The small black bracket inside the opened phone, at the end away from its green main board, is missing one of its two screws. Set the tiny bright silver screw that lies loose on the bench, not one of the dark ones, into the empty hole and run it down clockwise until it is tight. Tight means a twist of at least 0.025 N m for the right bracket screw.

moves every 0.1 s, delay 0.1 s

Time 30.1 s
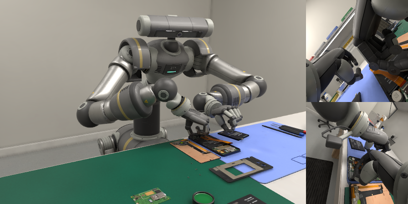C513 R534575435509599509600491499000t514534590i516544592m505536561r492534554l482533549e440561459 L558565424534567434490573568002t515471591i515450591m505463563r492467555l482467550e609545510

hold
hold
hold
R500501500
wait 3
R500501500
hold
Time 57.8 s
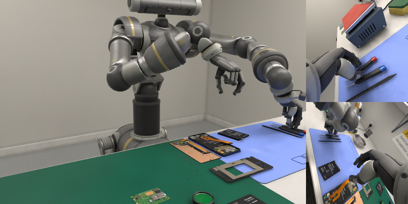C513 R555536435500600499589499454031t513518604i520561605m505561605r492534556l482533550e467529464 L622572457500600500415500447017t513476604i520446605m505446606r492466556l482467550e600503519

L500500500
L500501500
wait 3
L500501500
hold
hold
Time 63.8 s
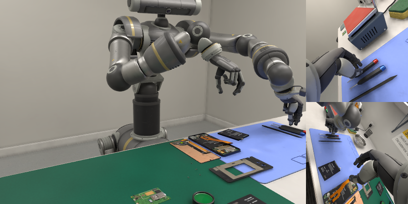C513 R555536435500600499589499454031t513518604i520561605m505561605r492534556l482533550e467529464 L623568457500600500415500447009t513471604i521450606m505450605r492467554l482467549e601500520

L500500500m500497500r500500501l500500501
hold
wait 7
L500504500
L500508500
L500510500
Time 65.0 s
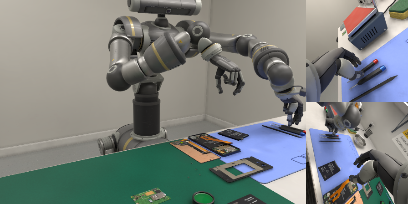C513 R555535435500600499589499454031t513518604i520561605m505561605r492534556l482533550e467529464 L623569457500600500415500447019t513476605i520445606m505445605r492467555l482467550e601501520

L500509500
L501506501
L502502501
L503501501
L503500501
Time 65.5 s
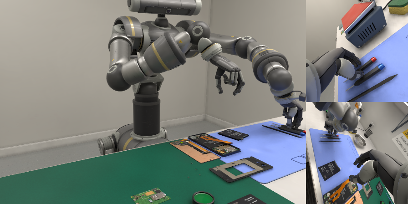C513 R555535435500600499589499454031t513518604i520561605m505561605r492534556l482533550e467529464 L623572457500600500415500447018t513476605i520445606m505445605r492467555l482467550e600503520

L502500501
hold
hold
hold
hold
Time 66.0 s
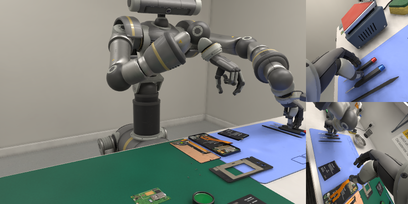C513 R555535435500600499589499454031t513518604i520561605m505561605r492534556l482533550e467529464 L624572457500600500415500447019t513476605i520445606m505445605r492467555l482467550e601503520

L500501500
hold
hold
hold
Lt500500499
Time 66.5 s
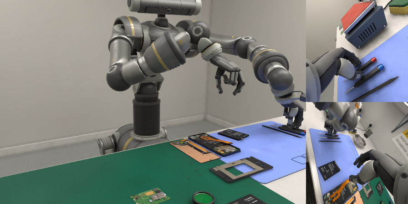C513 R555535435500600499589499454031t513518604i520561605m505561605r492534556l482533550e467529464 L624573457500600500415500447019t513476605i520445606m505445605r492467555l482467550e600503520

hold
hold
hold
hold
L500501500
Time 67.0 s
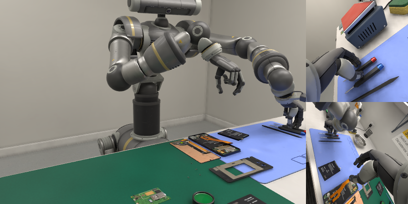C513 R555535435500600499589499454031t513518604i520561605m505561605r492534556l482533550e467529464 L624573457500600500415500447019t513476604i520445606m505445605r492467555l482467550e600503520

hold
hold
L500501500
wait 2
L500499500500502500500
L500497500500504500500
L502497501
L503498502
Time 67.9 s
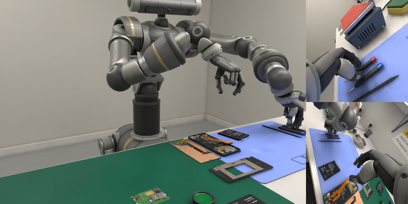C513 R555536435500600499589499454031t513518604i520561605m505561605r492534556l482533550e467529464 L624572457500600500413500450019t513476604i520445606m505445605r492467555l482467550e601503520

L504500502
L504501502
L504501502
L503501502t500500501
L502501501
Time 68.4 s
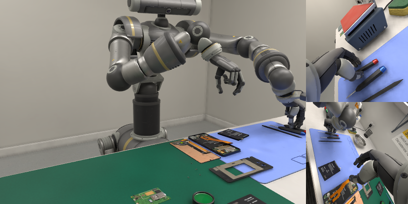C513 R555535435500600499589499454031t513518604i520561605m505561605r492534556l482533550e467529464 L626572458500600500413500450019t513477604i520445606m505445605r492467555l482467550e603502522

hold
hold
Lt500498500
hold
Lt500498499
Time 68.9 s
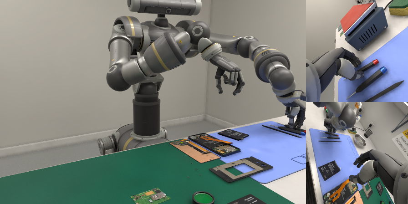C513 R555535435500600499589499454031t513518604i520561605m505561605r492534556l482533550e467529464 L626572458500600500413500450020t512478605i520445606m505445605r492467555l482467550e603502522

Lt500498499
hold
L500501500
L500501500
hold
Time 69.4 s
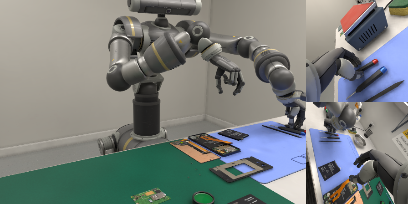C513 R555536435500600499589499454031t513518604i520561605m505561605r492534556l482533550e467529464 L626572458500600500413500450019t512476604i520445606m505445605r492467555l482467550e603502522

hold
hold
hold
L501501500
hold
L500501500
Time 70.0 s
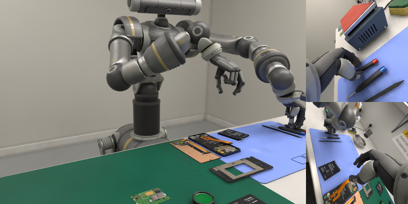C513 R555535435500600499589499454031t513518604i520561605m505561605r492534556l482533550e467529464 L626573458500600500413500450019t512476604i520445606m505445605r492467555l482467550e603503522

hold
Lt501499500
hold
hold
L500501500
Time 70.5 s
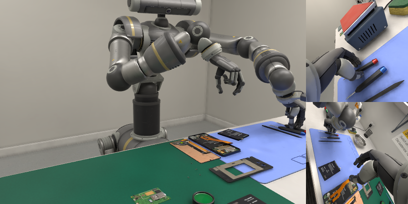C513 R555535435500600499589499454031t513518604i520561605m505561605r492534556l482533550e467529464 L626573458500600500413500450019t513477604i520445606m505445605r492467555l482467550e603503522

hold
hold
hold
L501502500
Lt500498500
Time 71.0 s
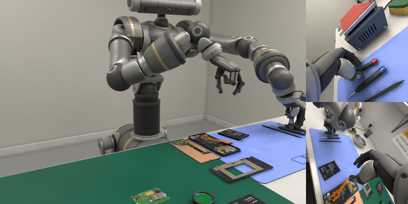C513 R555535435500600499589499454031t513518604i520561605m505561605r492534556l482533550e467529464 L626573458500600500413500450019t513477604i520445606m505445605r492467555l482467550e603503522

L500502500
hold
hold
Li499499500
hold
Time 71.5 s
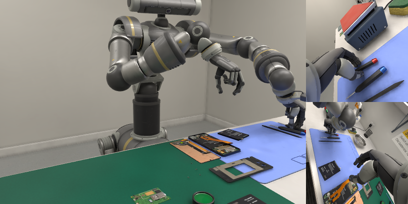C513 R555535435500600499589499454031t513518604i520561605m505561605r492534556l482533550e467529464 L626573458500600500413500450019t513476605i520445605m505445605r492467555l482467550e603503522

hold
L500501500500505500500t500496500i500504500m500503500
L500500500500509500500t500495500i501505500m500505500
L500500500500507500500t500495500
Lt500495500i500506500m500505500
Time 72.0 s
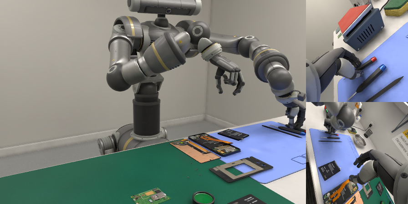C513 R555536435500600499589499454031t513518604i520561605m505561605r492534556l482533550e467529464 L626573458500600500410500457013t513473605i520448606m505448605r492467555l482467550e604502523

Li500506500m500501500
Lt500498500i500503500
Lt500493498i499502499m500503499r500500499
Lt500492497i499502498m500504498r500500498l500500498
Lt500490497i499504498m500505498r500500497
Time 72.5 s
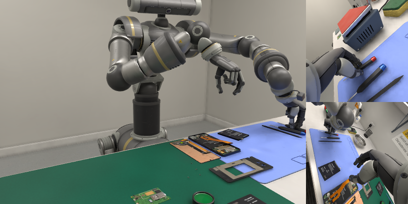C513 R555535435500600499589499454031t513518604i520561605m505561605r492534556l482533550e467529464 L626573458500600500409500458010t513473605i520451606m506449606r492467555l482467550e605502523

Li499505499l501500498
Lr500500498l501499498
hold
hold
L501500500t501491498m499504499r500499498l500499499
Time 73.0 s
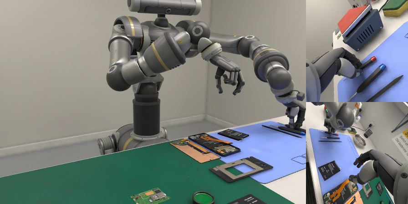C513 R555535435500600499589499454031t513518604i520561605m505561605r492534556l482533550e467529464 L626573458500600500409500458008t513472605i520451606m506450605r492467552l483467547e605502523

L502500500
L504500501500499500500
L505500502500498500500
L506500503500497500500e500497499
L505500503
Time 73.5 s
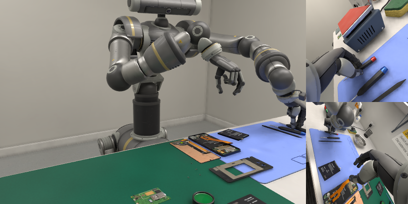C513 R555535435500600499589499454031t513518604i520561605m505561605r492534556l482533550e467529464 L628572459500600500410500456008t513472605i520451606m505450606r492466550l482466546e605502524

L505500503500498500500
L504501502
L503501501
L502500501
hold
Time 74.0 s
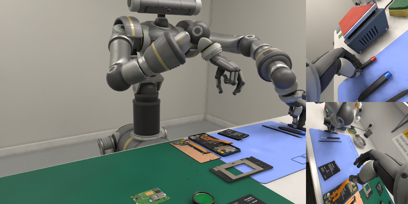C513 R555535435501600499589499454031t513518604i520561605m505561605r492534556l482533550e467529464 L630572460500600500411500454008t513472605i520451606m505450606r492466550l482466546e605501524

hold
R500500500
hold
L500501500500499500500
hold
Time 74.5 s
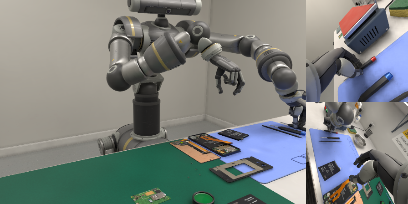C513 R555535435500600499589499454031t513518604i520561605m505561605r492534556l482533550e467529464 L630572460500600500411500454008t513472605i520451606m505450606r492466550l482466546e606501524

hold
hold
hold
L499500500501501500500t501493498i500504499m500503499l500500499
L499500500500502500500t500497499i500501499m500501499l500500499
L500501500498503504500t500501500i499500500m500499500l500500501
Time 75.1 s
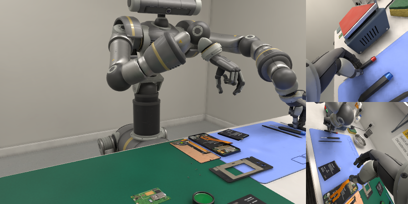C513 R555535435500600499589499454031t513518604i520561605m505561605r492534556l482533550e467529464 L630572460500600500411500454008t513472605i520451606m505450606r492466550l482466545e605501524

L501501500496502507500i499499500l500500501
L501501500497501505500t500501500m500499500
Lt500501500i500499500m500499500
Lt500503500i500497500m500497500
Lt500504500i500495500m500496500r500500502l500500501
